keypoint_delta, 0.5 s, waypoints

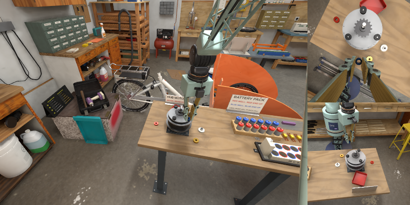R 194 524 568, 0 100 2, 98 0 18, 19. Base. Camera 732, 0 60 80, 100 0 0

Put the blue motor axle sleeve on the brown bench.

R506628468519499498482499491 B500499500
